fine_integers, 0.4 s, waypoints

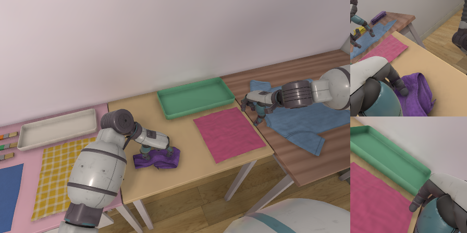R 579 -198 80, 0 1 -100, 100 7 0, 46, tips 21 13 153, 21 103 155, 8 54 93. L 549 243 27, 1 -1 -100, 19 98 -1, 42, tips 21 -15 153, 22 -101 155, 9 -54 93. Base. Camera 156 299 751, 60 -20 -77, -33 -95 -1
57924,-19800,7956,-21367,-23010,-103,4583,2128,1251,15336,2120,10323,15484,831,5425,9267,54890,24328,2710,2947,31215,-162,4237,2149,-1472,15334,2154,-10083,15463,854,-5416,9278,0,0,0

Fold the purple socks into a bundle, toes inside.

57972,-19801,7978,-21367,-23007,-101,4640,2126,1264,15338,2082,10322,15482,800,5446,9252,54892,24334,2232,2933,31210,-141,4155,2147,-1504,15331,2194,-10118,15464,852,-5424,9280,23,16,0
